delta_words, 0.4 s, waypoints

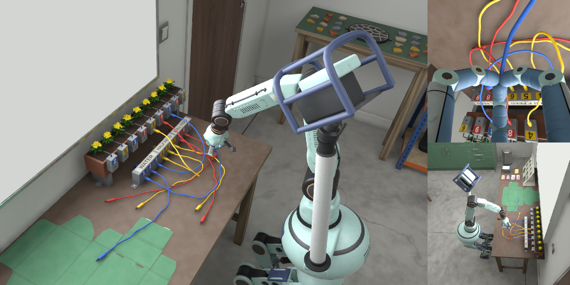R 85 1081 1209, -6 95 30, -97 2 -23, 0, tips 0 -8 134, 7 5 133, -4 4 131. Base. Camera 1228, 5 65 75, 100 -8 0

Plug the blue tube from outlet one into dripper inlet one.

R left 96 up 12 near 21 tipaway 4 ccw 26 tipleft 3 open 30t500526474i470482461m526483465 B500500500
